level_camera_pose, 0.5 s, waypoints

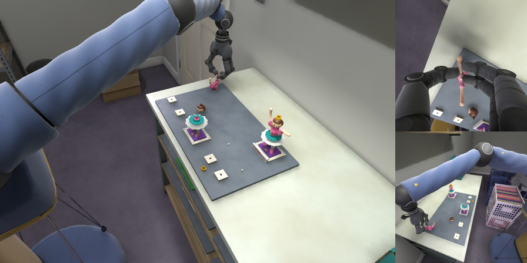R 106 692 1114, -3 100 -1, 78 2 -63, 3, tips 0 -14 159, 15 9 160, -15 13 161. Camera 764, 1 69 72, 100 -1 0
R526673529497600499578502437003t500500500i500500500m500500500

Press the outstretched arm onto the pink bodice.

R526674528497600499578502437000t500504498i500499499m500493496
